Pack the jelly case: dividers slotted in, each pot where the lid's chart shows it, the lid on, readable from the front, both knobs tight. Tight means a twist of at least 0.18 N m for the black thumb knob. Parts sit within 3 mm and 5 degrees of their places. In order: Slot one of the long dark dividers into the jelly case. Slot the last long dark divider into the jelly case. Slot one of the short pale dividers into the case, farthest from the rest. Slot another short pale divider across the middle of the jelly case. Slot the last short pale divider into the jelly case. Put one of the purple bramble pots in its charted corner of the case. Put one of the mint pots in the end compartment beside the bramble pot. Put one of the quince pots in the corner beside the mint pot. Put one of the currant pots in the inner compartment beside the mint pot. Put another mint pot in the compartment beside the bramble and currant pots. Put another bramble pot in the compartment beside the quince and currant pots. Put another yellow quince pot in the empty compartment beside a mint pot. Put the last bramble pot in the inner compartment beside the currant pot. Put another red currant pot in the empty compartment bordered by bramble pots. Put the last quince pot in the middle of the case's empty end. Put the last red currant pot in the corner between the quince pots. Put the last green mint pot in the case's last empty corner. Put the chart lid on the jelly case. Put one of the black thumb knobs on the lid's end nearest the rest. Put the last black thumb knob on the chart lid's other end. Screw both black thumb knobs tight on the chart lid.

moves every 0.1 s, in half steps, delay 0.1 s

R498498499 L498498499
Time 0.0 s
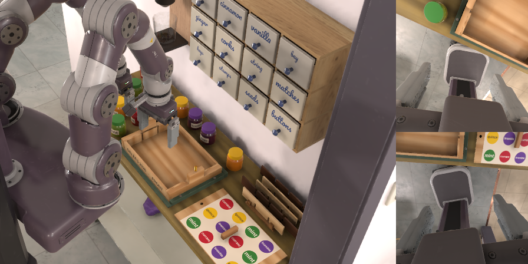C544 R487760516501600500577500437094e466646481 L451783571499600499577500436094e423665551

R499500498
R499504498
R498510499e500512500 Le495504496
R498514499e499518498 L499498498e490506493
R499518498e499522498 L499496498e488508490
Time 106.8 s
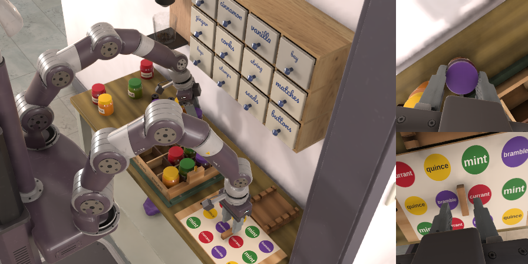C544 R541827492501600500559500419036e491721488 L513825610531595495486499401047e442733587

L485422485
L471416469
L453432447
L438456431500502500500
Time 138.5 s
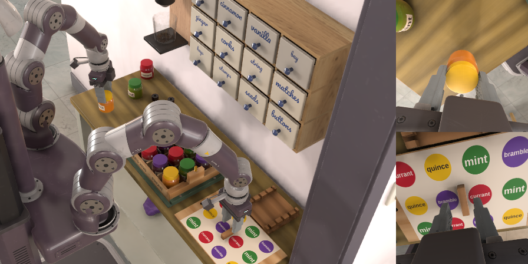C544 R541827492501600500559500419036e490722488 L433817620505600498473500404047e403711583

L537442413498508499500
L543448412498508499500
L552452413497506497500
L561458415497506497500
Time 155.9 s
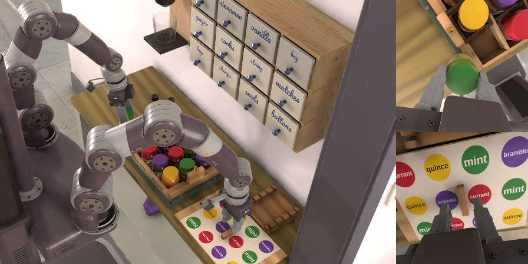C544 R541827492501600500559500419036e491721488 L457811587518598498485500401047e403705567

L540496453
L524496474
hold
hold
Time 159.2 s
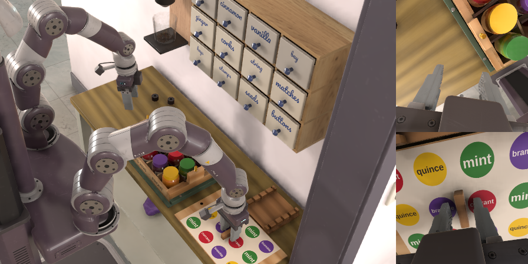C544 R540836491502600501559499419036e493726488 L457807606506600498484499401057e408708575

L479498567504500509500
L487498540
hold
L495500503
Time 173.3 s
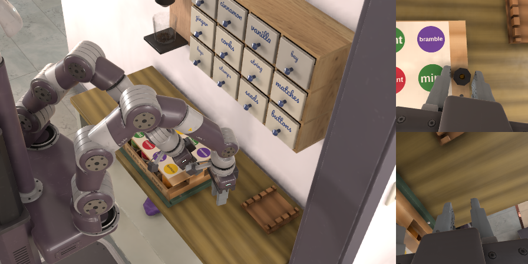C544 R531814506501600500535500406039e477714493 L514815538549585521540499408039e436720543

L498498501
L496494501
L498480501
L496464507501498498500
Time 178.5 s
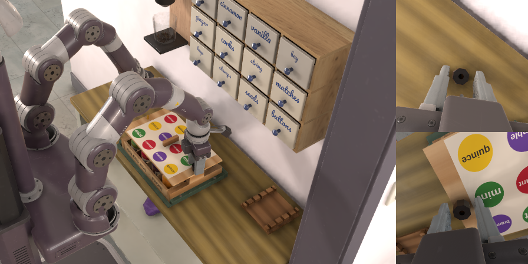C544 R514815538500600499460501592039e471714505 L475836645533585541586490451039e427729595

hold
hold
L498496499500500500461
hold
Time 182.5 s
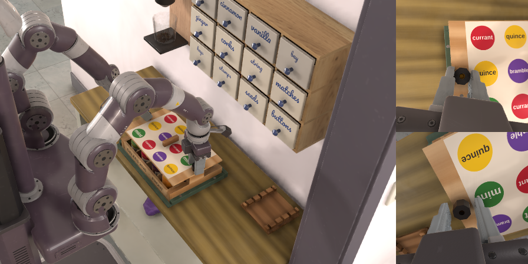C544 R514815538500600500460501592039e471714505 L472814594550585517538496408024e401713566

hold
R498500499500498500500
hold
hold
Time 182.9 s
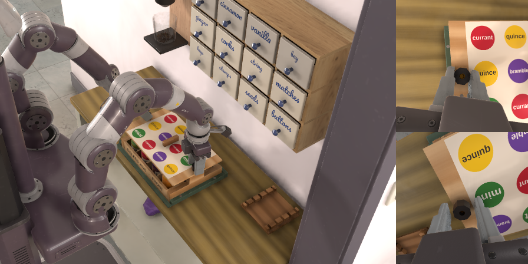C544 R514815538500600500459501591039e471714505 L472814594550585517538496408024e401713566

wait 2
L496504499499500502515
hold
L498502499500500500500
hold
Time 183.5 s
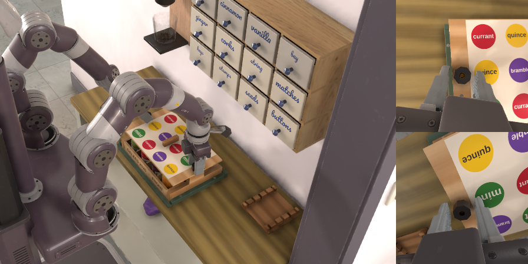C544 R514815538500600499459501591039e471714505 L472814594549585516538496408039e401713566

hold
L499498498498500506500
L501498498497500512500
R500498500 L502498501494500513500
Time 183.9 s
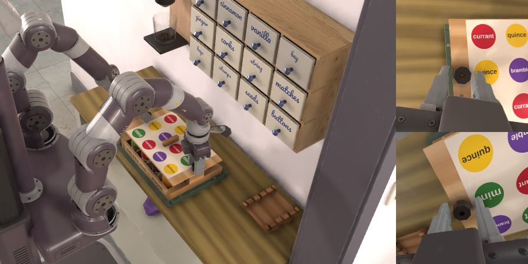C544 R514815538500600500459501591039e471714505 L472814594548586516538496408039e403712567

L502502499494500513500
L502504494494500513500
L501504496493500517500
L500500500492500523500
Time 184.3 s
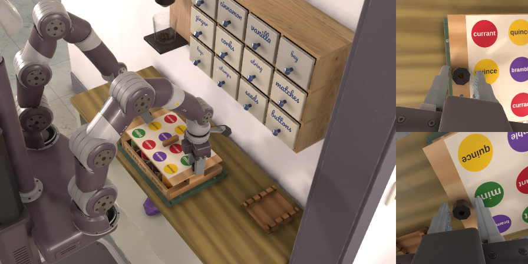C544 R514815538500600499459501591039e471714505 L472815594539591512538496408039e412706571

L498500501491500531500
L498502501490500535500
L498502501491498533500
L498500499489498530500
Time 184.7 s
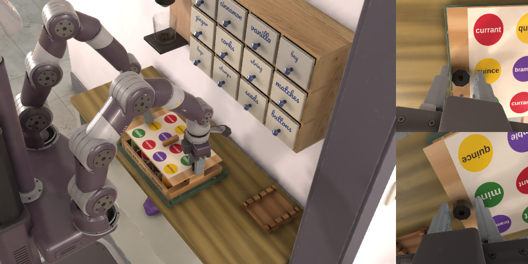C544 R514815538500600500459501591039e471714505 L472816594518598505539498408039e418708573

L499498498490490526500
L499498498494454515500
L498500499497416503500
L498500499498398499500
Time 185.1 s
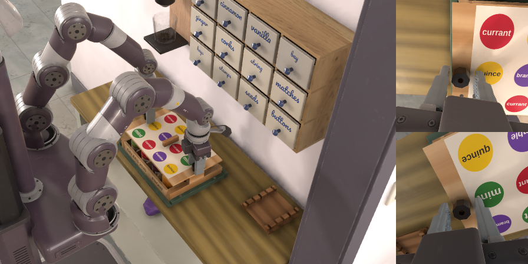C544 R515815538500600499459501591039e471714505 L472816594499600500553500415039e425711575

L498498499500396500500
L498498499500396500500
L501498498500396500500
L500498500500396500500
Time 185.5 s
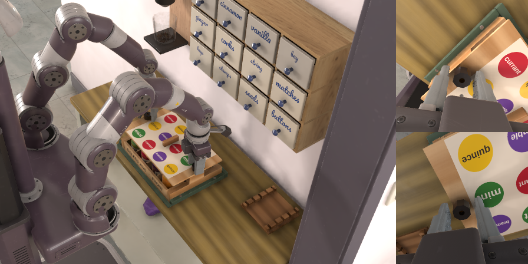C544 R514815538500600500459501591039e471714505 L471816594499600499597501477039e425711575

L498498499501396498500
L498498499501396498500
L498498499500396500500
L498500499498396499500
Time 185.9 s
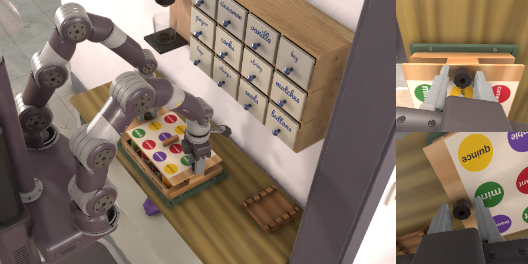C544 R514815538500600500459501591039e471714505 L472816594500600500585500552039e424711575

L498500499498406499500
L498498499500444500500
hold
hold
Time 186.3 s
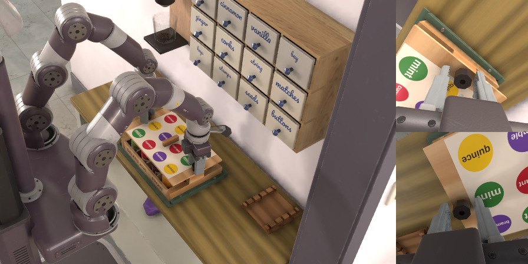C544 R514815538500600499459501591039e471714505 L472816594500600499537501593039e425711575

R498498499501500498494 L499498498500500500494
hold
R498498499500500500494 L498498499500500500494
hold
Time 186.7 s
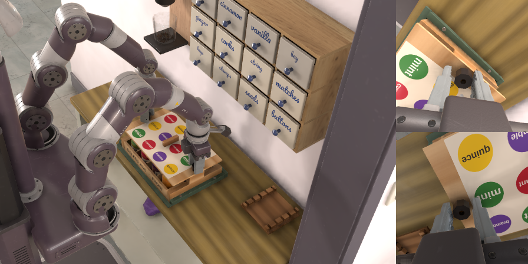C544 R514815538501600500459501591033e471714505 L472816594500600499536501593033e425711575

R499498498500500500494 L499500498500502500494
hold
R498498501500500500494 L497500495500500500494
hold
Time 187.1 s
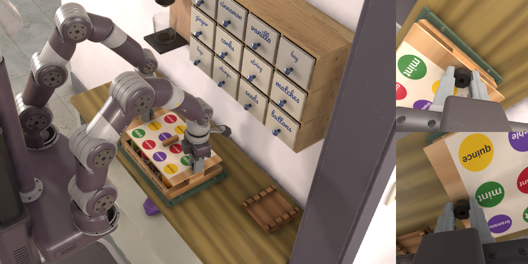C544 R515815538501600499459501591024e471714505 L472816594500600500537500593024e425711575

R498498501502500501494 L497500497500500500494
R498500499 L499500498
L499498498
R500500500500528500500 L499498498500528500500
R500500500500570500500 L499498498500572500500
R500500500500596500500 L499498498500602500500
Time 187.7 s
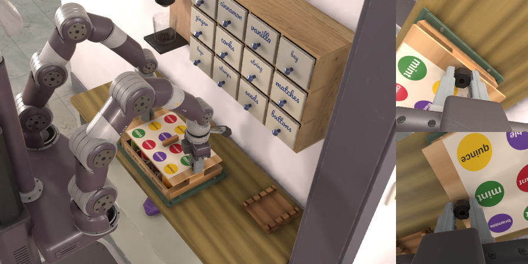C544 R515815538501600499467501594024e471714505 L472816594500600500544500590024e425711575

R500500500500604500500 L498498499500610500500
R500500500501604498500 L498498499500610500500
R500500500501604498500 L500498500500608500500
R501500498500604500500 L500498500500608500500
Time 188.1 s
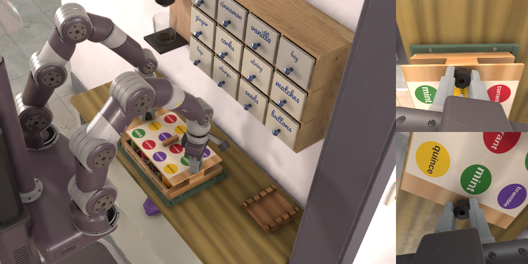C544 R515815538501600500540500592024e471714505 L472816594500600499595501532024e425711575

R501500498500604500500 L500498500501610498500
R500500500500604500500 L500498500501610498500
R498500499500602500500 L500498500502608499500
R499500498501602498500 L500498500502608499500
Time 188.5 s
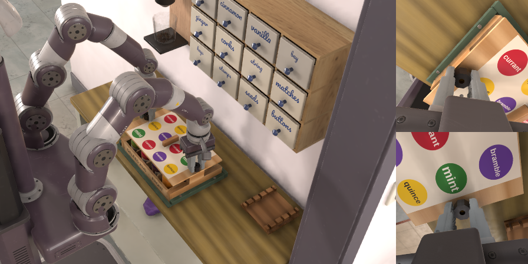C544 R515815538500600500593500536024e471714505 L471816594499600499588500452024e425711575

R499500498500604500500 L501498498501610498500
R499500498500604500500 L501498498501608498500
R498500499500602500500 L501498498501608498500
R498500499500602500500 L501498498501610498500
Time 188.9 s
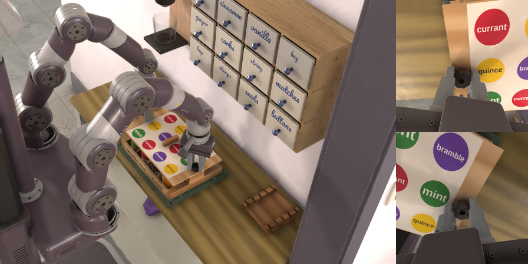C544 R515815538501600500592499460024e471714505 L471816594499600499525500403024e425711575

R498500499500604500500 L501498498501608498500
R498500499500604500500 L501498498501608498500
R498500499500604500500 L501498498501608498500
R498500499500604500500 L501498498501610498500
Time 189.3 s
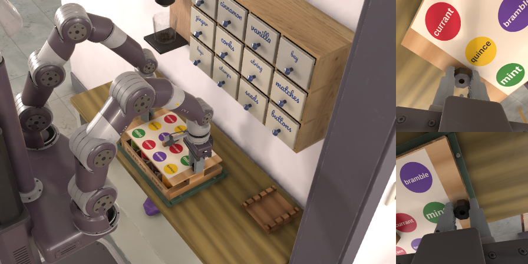C544 R515815538501600500537500407024e471714505 L471816595499600500446499416024e425711575

R498500499500604500500 L501498496501610498500
R498500499500602500500 L501498496501608498500
R498500499500604500500 L501498496501608498500
R498500499500604500500 L501498496501608498500
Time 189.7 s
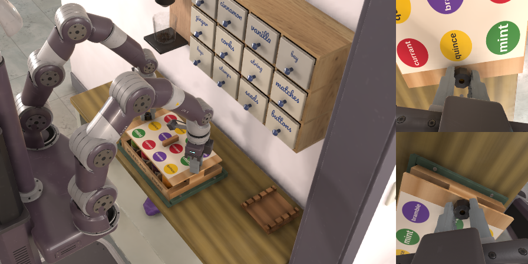C544 R515815538501600500461500408024e471714505 L472816595499600500402499483024e425712575

R498500499500602500500 L501498496501610498500
R498500499500602500500 L499498498501610498500
R498500499500604500500 L499498498501608498500
R500500500500604500500 L499498498500580500500
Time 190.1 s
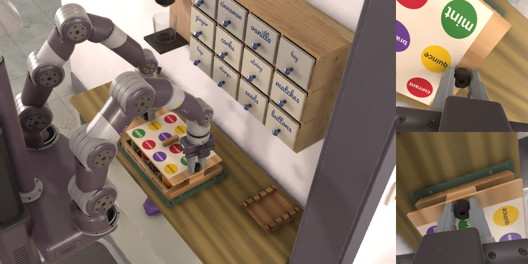C544 R515815538501600500407501462024e471714505 L472816595499600500421500561024e425712575

R500500500500604500500 L499498498500536500500
R500500500500604500500
R500500500500602500500
R500500500500576500500
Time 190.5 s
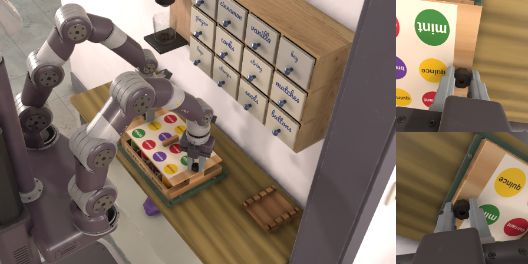C544 R515815538501600500408501539024e471714505 L472816595499600500447500585024e425712575

R500500500500536500500
hold
hold
R500500500500498500512 L499498498500500500512
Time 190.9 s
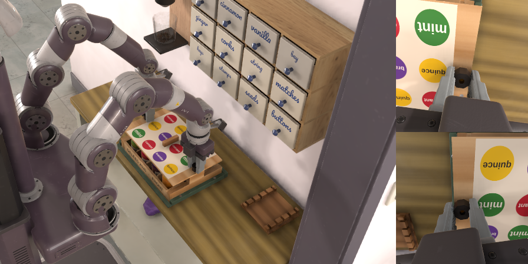C544 R515816538501600500427501568024e471714505 L472816595499600500447500585024e425712575

hold
hold
hold
R498498499500496500500 L498498499500496500500
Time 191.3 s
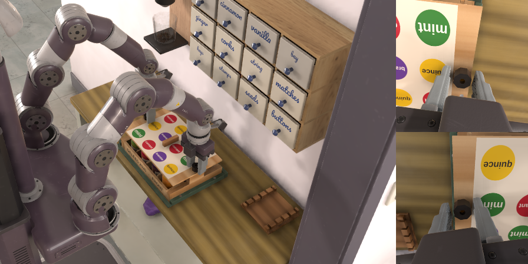C544 R515816538500600500426501568036e471714505 L472816594499600500448500585036e425712575

R498498499500484500500 L498500499500482500500
R498498499500462500500 L498500499500462500500
R498498499500430500500 L498498499498430499500
R498498499500404500500 L498498499499404498500
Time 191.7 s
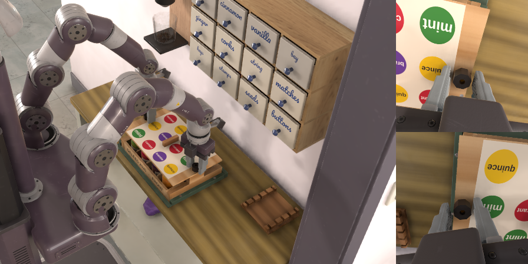C544 R515816538500600499418501557036e471714505 L472816594499600500436500577036e425712575

R498498499500394500500 L498498499500394500500
R498498499502392501500 L498498499500392500500
R498500499502392501500 L498500499500392500500
R499500498500390500500 L498500499500390500500
